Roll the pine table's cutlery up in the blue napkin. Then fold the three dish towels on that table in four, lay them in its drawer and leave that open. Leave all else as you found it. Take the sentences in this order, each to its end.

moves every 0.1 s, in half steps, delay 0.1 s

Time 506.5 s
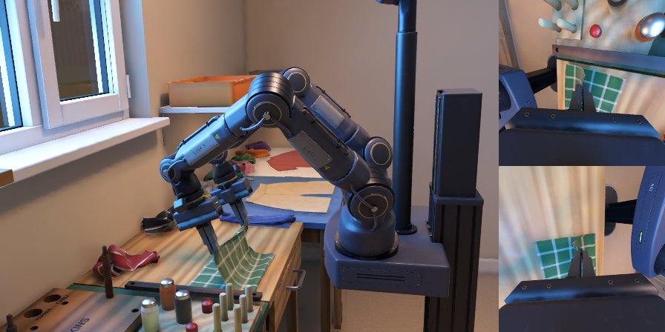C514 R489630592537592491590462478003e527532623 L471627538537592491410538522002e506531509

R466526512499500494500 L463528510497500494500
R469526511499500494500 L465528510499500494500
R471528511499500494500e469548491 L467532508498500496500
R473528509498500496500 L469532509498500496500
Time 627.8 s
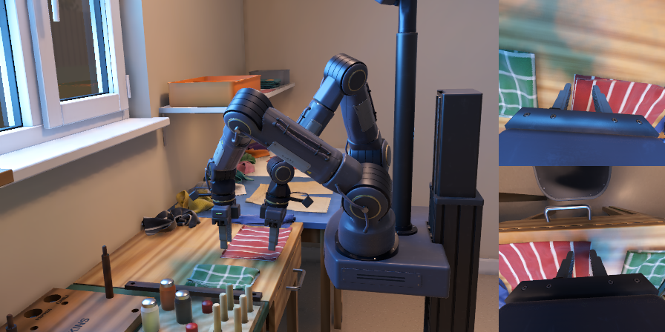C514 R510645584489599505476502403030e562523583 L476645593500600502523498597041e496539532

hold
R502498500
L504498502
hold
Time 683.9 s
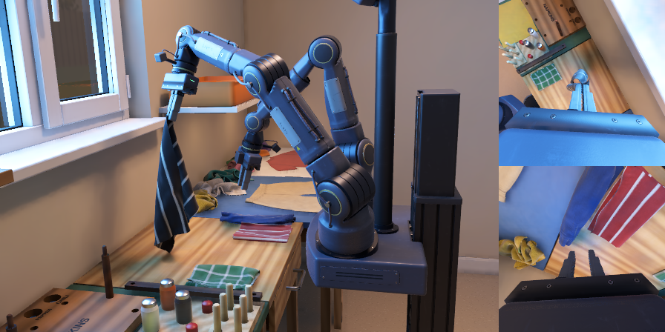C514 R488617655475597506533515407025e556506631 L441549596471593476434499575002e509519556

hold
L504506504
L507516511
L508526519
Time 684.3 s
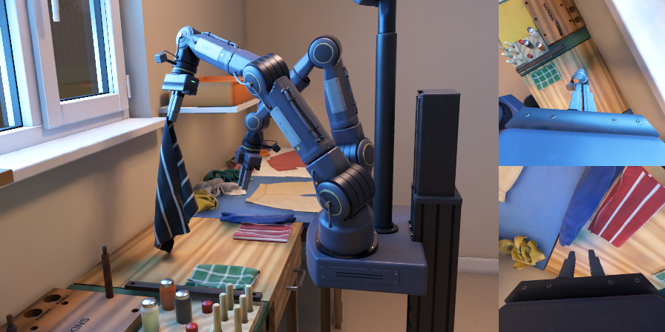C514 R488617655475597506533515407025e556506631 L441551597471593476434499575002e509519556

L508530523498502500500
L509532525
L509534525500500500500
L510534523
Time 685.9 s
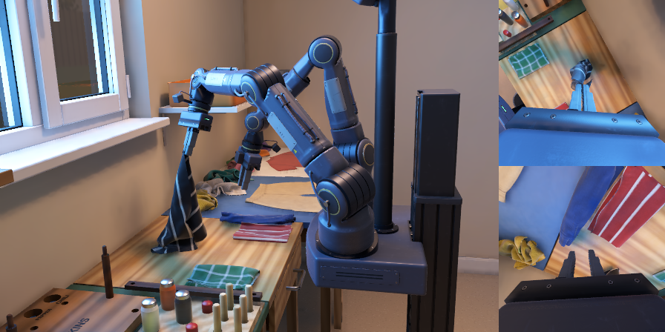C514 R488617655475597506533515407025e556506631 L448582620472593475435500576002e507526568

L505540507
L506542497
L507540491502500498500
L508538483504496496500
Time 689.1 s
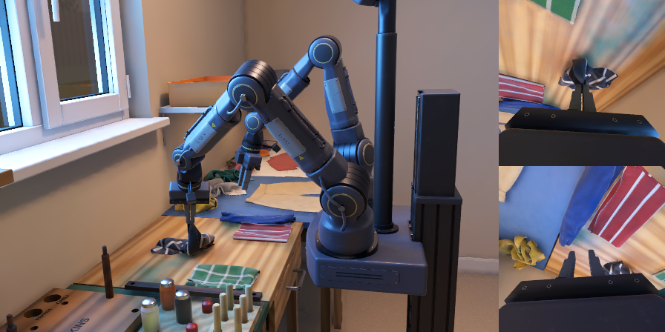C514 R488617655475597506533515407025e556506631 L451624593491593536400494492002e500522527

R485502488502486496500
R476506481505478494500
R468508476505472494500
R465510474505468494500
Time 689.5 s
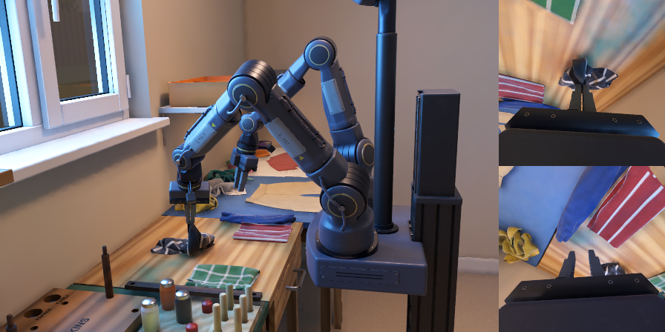C514 R483618651478597506548516414025e551508630 L451624593491593536400494492002e500522527

R467512474505468492500
R467512474505470492500
R467512474505470492500
R466512476505468494500
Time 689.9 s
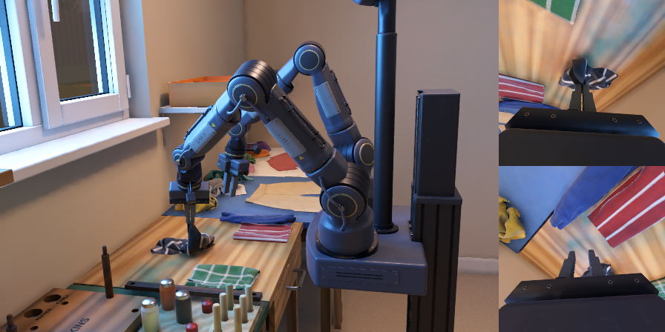C514 R475621645482598505567516428025e542511628 L451624593491593536400494492002e500522527

R466514476503468494500
R468514476503470492500
R469516474503470492500
R467516474501470492500
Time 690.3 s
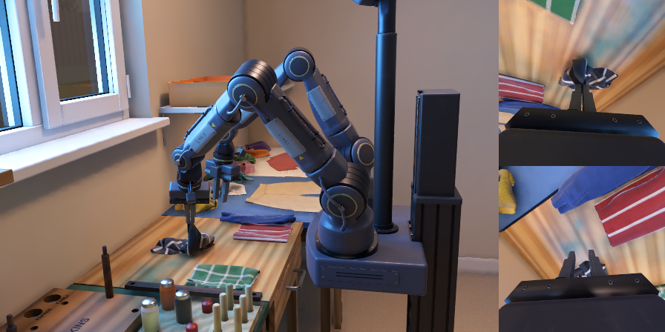C514 R467625640487599504583513446025e534516628 L451624593491593536400494492002e500522527

R466514476501470492500e461528492
R466516476501470492500
R467516474501468490500
R468518476499468490500
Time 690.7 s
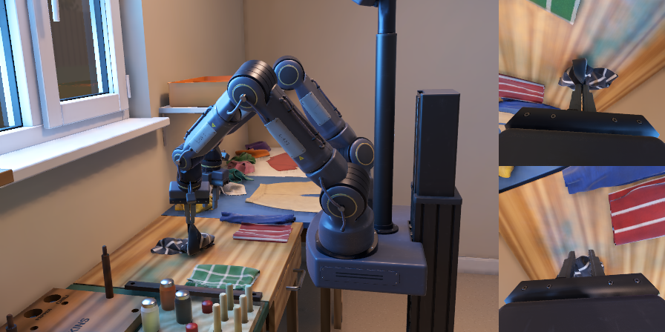C514 R459629635494600502594506467025e525522627 L451624593491593536400494492002e500522527

R468520476499470492500
R468526476499470494500
R471530475498470496500
R472538477498470498500
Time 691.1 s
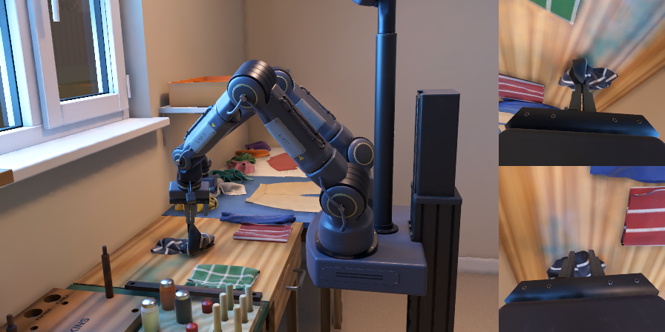C514 R452634629499600500599501490025e517530627 L450624593491593536400494492002e500522527

R474544477500470500500
R482542484500476500500
R491534489500486500500
R498518496500494502500
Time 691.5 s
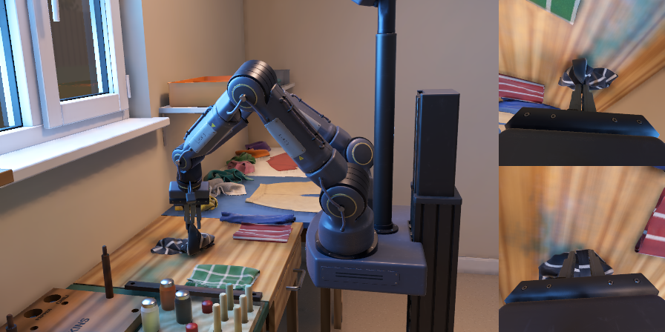C514 R448644626500600500600500508025e511538626 L450624593491593536400494492002e500522527

R500504498
hold
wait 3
R502498502
hold
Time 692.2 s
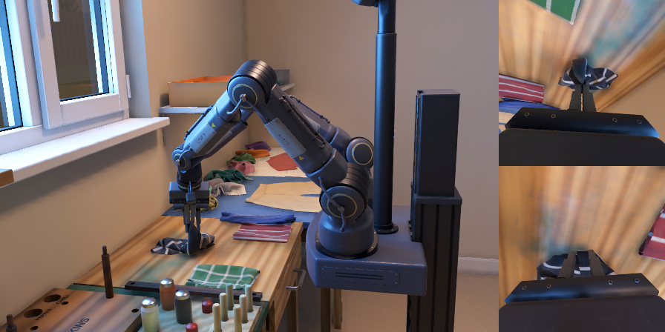C514 R447644625499600500600501508025e510538627 L451624593491593536400494492002e500522527

hold
hold
R502504500502500502500
R500510500501500506500
R498518498503500512500
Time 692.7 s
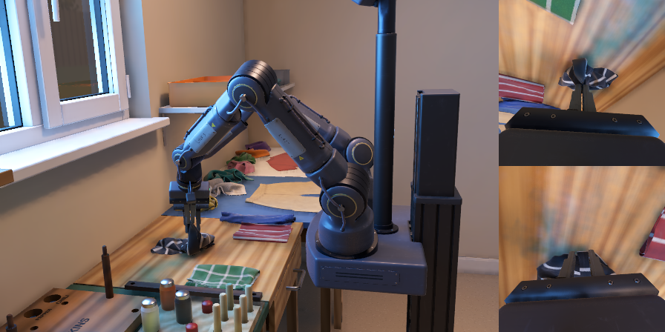C514 R447646626497600501600503508025e510538626 L451624593491593536400494492002e500522527

R496522498504500517500
R498520498504500515500
R500514498503500510500
hold
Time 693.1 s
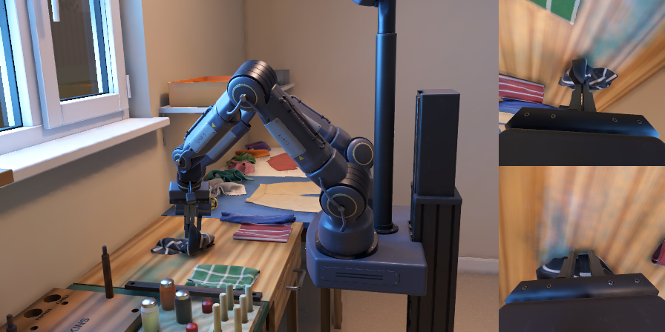C514 R446650625487599504599512509025e511537624 L451624593491593536400494492002e500522527

hold
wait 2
R502500500
hold
R502502500
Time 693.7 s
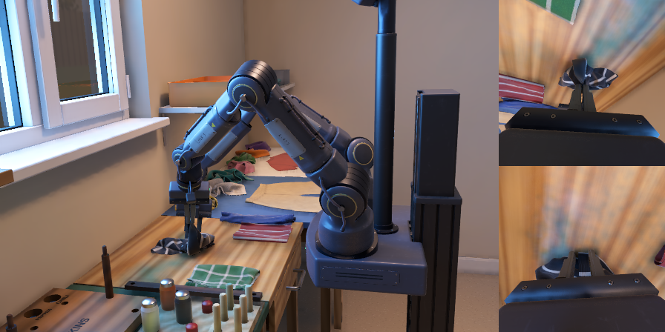C514 R446650625487599504599513509025e511538623 L450624593491593536400494492002e500522527

hold
R499500506
R499500512
R500502516
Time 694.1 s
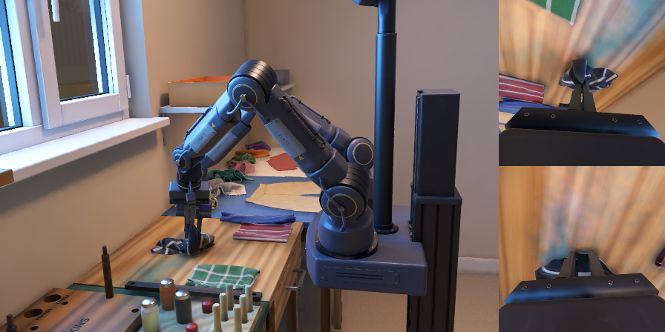C514 R446651626487599504599513509025e510538624 L451624593491593536400494492002e500522527

R500500516
R500500516
R500500516
R500500516
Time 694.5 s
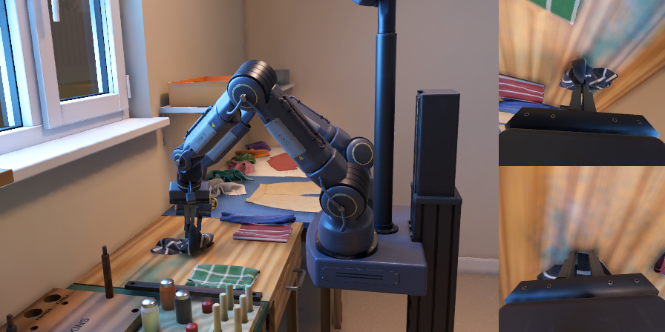C514 R446651629487599504599513509025e510538627 L451624593491593536400494492002e500522527

R500500514
R501500510
hold
hold
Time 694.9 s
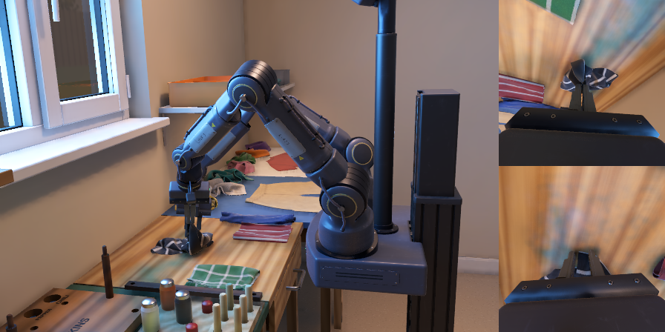C514 R446651631487599504599513509025e510538628 L451624593491593536400494492002e500522527

R502500500498502498500
R502500498497506494500
R504500498495510487500
R502498496496510485500
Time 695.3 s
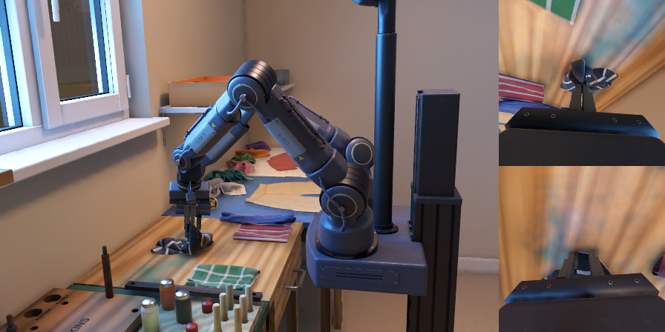C514 R446651631492600502600508504025e509540629 L451624593491593536400494492002e500522527

R502498496495508487500
R502498498497506492500
R502498500498504496500
hold
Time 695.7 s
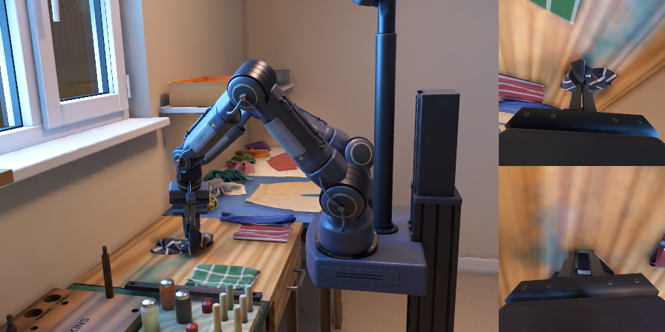C514 R446651631499600500600501499025e507542629 L450624593491593536400494492002e500522527

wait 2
R502500500
R502502500
R502504500
R502504500500500500495
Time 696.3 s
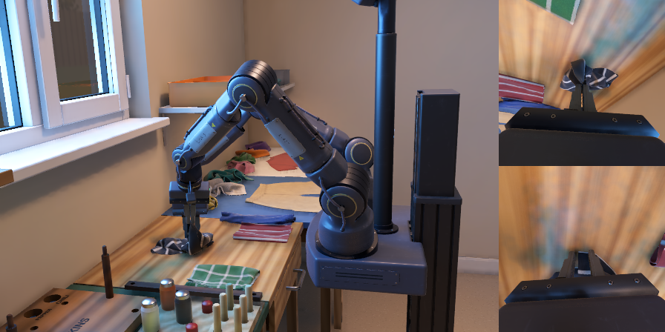C514 R446651631499600500600501499025e507543629 L451624593491593536400494492002e500522527

R502504500
hold
hold
R500504500500500500494
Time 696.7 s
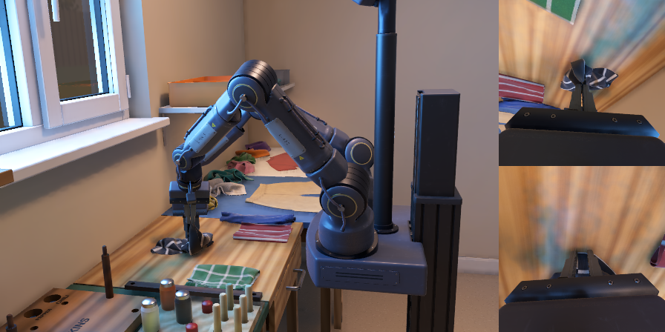C514 R446652631500600500600500499020e507543629 L451624593491593536400494492002e500522527

hold
R502504500
hold
R502504500500500500496
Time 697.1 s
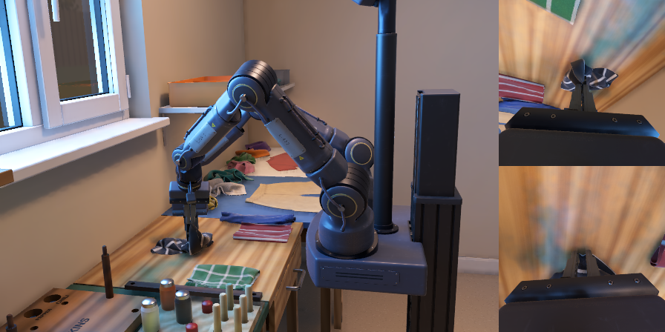C514 R446652631500600500600500499015e507543629 L451624593491593536400494492002e500522527

hold
R502502500
hold
R500504500502500502495
R502504500502500502495
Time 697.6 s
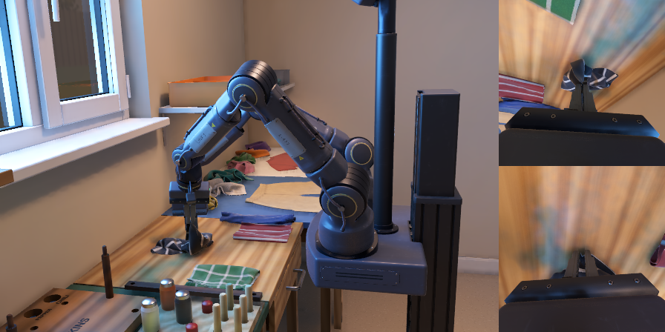C514 R446652631500600500600500499005e507543629 L451624593491593536400494492002e500522527

R502502500500500500495
hold
R502504500
hold
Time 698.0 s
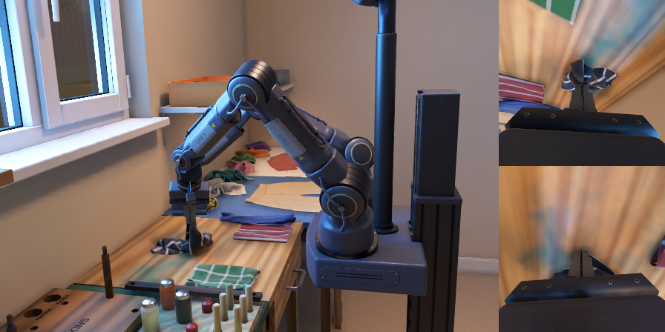C514 R446652631500600500600500499000e507543629 L451624593491593536400494492002e500522527

hold
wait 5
R502496500
R502494500502500500514
R502488502
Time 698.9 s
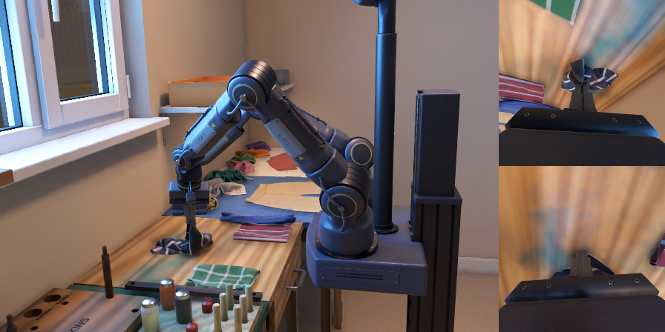C514 R446651631500600500600500499000e507543629 L450624593492593536400494492002e500522527

R502484502500500500526
R502484504
R502488504
hold
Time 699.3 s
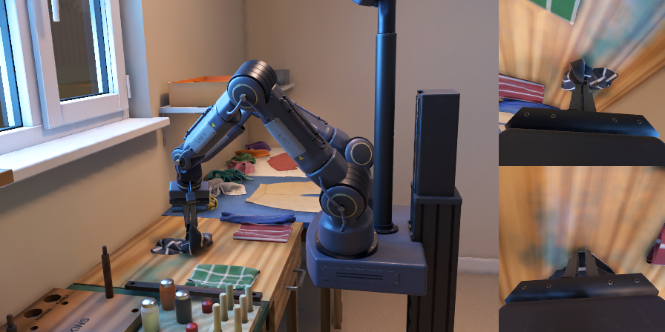C514 R446648631500600500600500499026e508541630 L451624593491593536400494492002e500522527

hold
hold
R500498498500502500500
R498500496500506498500
R496502496498510498500
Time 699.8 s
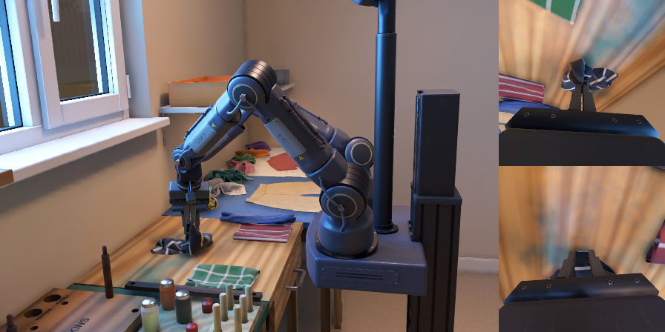C514 R445648631501600500600499497026e508542629 L451624593491593536400494492002e500522527

R496504496498514498500
R496506496500514498500
R499508494500514498500
R500508496500510500500
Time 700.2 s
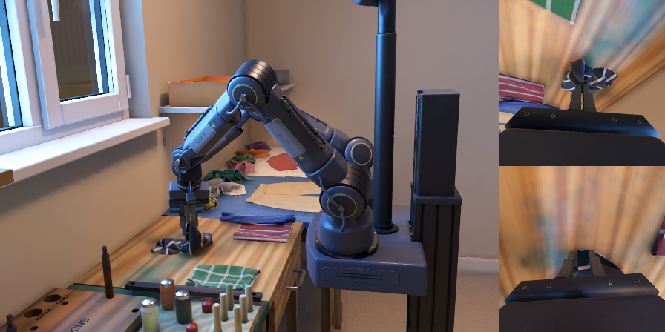C514 R444650630503600500599497487026e506544628 L450624593491593536400494492002e500522527

R500506500500506500500
hold
hold
hold
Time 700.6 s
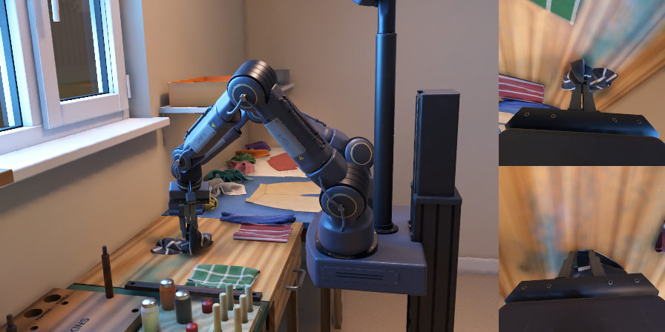C514 R444651630503600499599497484026e506545628 L451624593491593536400494492002e500522527

R502500500
R502504500
R502506500
R502506500
R504506500500500500497
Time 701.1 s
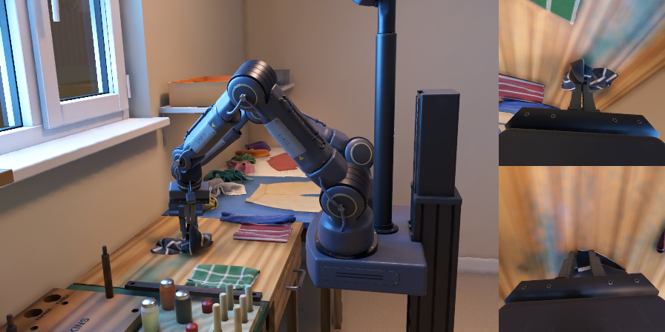C514 R444652630503600499599497484026e505545628 L451624593491593536400494492002e500522527

hold
R506506499500500500495
R508506499
R508506499
R506506499500500502495
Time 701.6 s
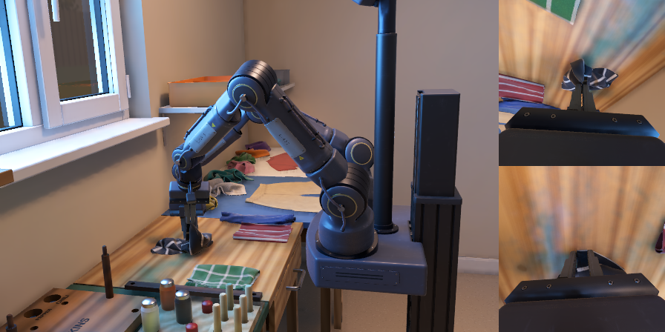C514 R445652630503600499599497484021e506545628 L451624593491593536400494492002e500522527

R508506499
R506504501500500500497
R506504501
hold
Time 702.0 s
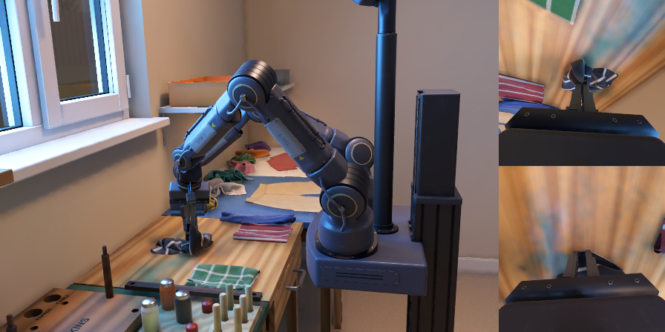C514 R445652629502600499599498484014e506544628 L450624593491593536400494492002e500522527

hold
R504504500500500500497
hold
R506504501500500500494
R506504499500500500494
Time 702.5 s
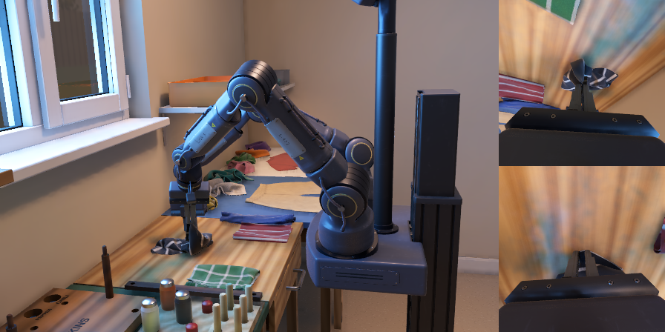C514 R446652629502600499599498484005e506544628 L451624593491593536400494492002e500522527

R508504499
hold
R506504501
hold
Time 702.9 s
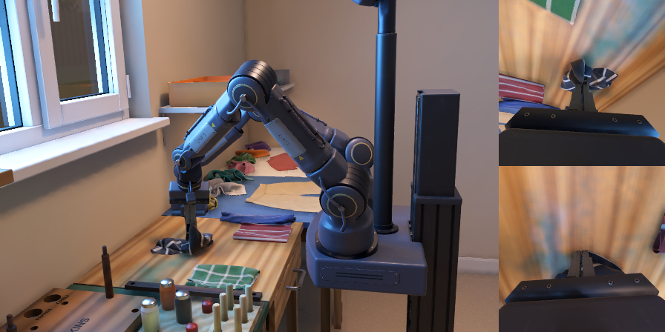C514 R446652629502600499599498484003e506544628 L451624593491593536400494492002e500522527

hold
R508494501500500502500 L498494498500502500500
R510480503 L495490493502506498500
R508462505502502504500 L493486489504510498500
R508450505503504506500 L489482487506512499500
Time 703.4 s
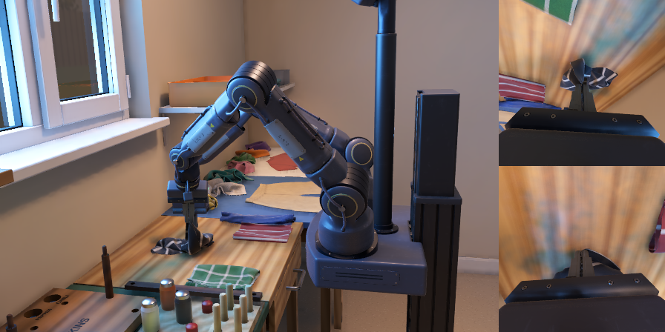C514 R447648630500600500599500484002e509540628 L449622591494592538400495496002e500523525

R508444503503504508500 L487478489506512499500
R508444505501504508500 L485478488506510501500
R506446505501502508500 L487478491504510500500
R503444506501502508500 L487474493504510502500
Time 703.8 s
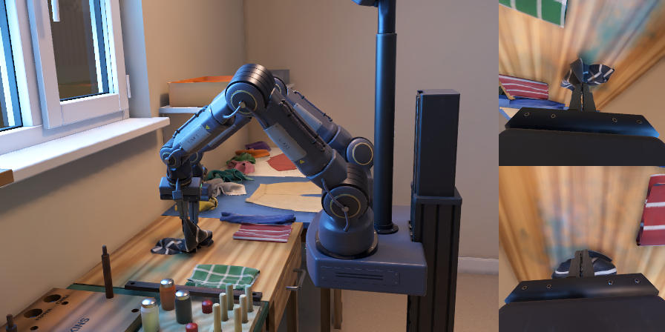C514 R448636631494600501598506481002e516531628 L446618589498591542400495505002e499525520

R502446504501502506500 L487472495504508504500
R499446506501502506500 L487472495504508504500
R499446506501502508500 L485470494503508506500
R499446506501504508500e527478493 L485468494503508508500
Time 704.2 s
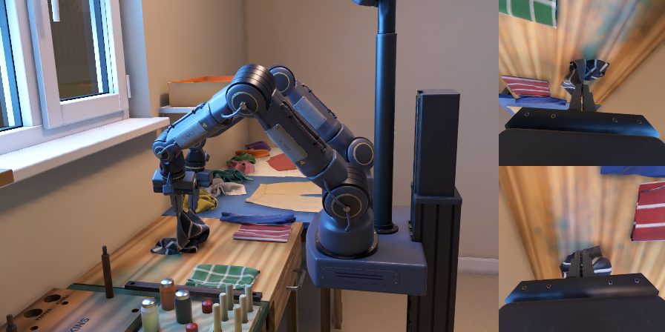C514 R448623632488599503597513479002e522525629 L442611587497589545401490512002e500525518

R497446506503504508500e523480492 L486464496503508508500
R495446506503502508500e520482498 L484464496503506508500
R493446507501502506500 L482464498503506508500
R493446507501502506500 L482462498503506508500
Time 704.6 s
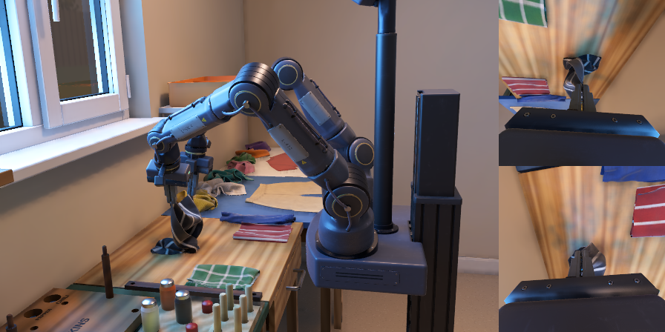C514 R447612633483598504596518478002e528520628 L438604586494588547402485516002e501524516

R493446507501502508500 L482460498503504508500
R493446505501502508500 L484460498501504508500
R491446505501502508500 L482460500501504508500
R489448505501500508500 L480460500503504508500
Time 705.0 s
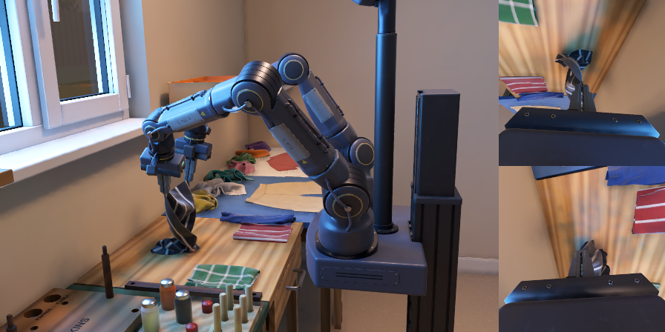C514 R445601634477597506594523476002e532517629 L434596586490587548404479519002e503523516

R489448507503500508500 L480458500503504508500
R489446505503500506500 L480456502503504508500
R487448505501500506500 L479458504501504508500
R485448506501500506500 L477458504501504508500
